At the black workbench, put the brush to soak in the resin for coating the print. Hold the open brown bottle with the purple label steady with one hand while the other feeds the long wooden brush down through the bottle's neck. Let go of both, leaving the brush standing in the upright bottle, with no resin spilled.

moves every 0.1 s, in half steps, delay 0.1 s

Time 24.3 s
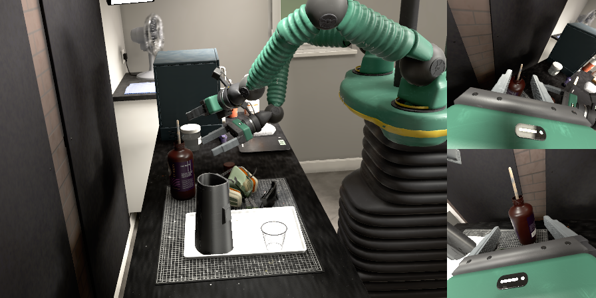C522 R477652633411531466465500594110e559566693 L471614608436545562570500572049e557529527

hold
L502496499
hold
hold
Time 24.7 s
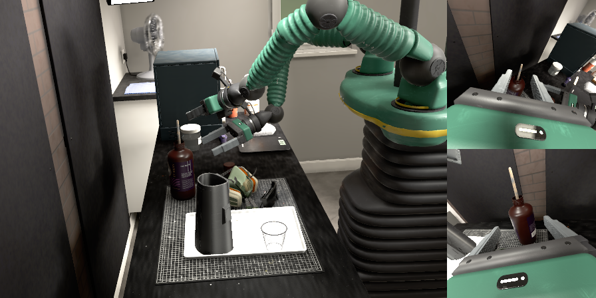C522 R477652633411530466465500594110e559566693 L471614608436545562570500572049e557529527

hold
hold
hold
hold
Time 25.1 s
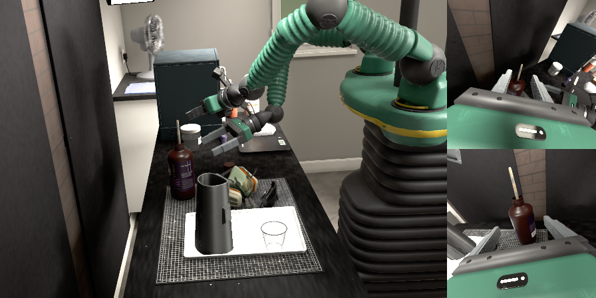C522 R477652633411530466465500594110e559566693 L471614608436545562570500572049e557529527

hold
hold
hold
hold
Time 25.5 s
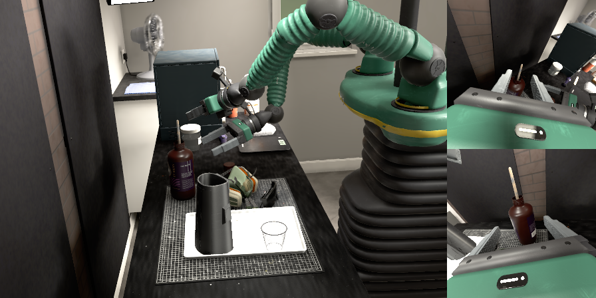C522 R477652633411530466465500594110e559566693 L471614608436545562570500572049e557529527

hold
hold
hold
hold
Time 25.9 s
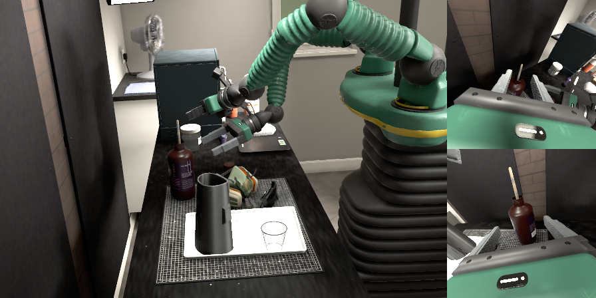C522 R477652633411530466465500594110e559566693 L471614608436545562570500572049e557529527

hold
hold
hold
hold
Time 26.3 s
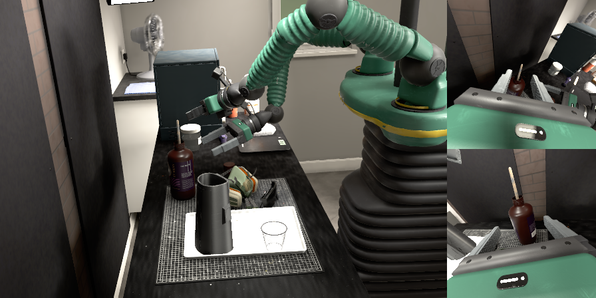C522 R477652633411530466465500594110e559566693 L471614608436545562570500572049e557529527

done
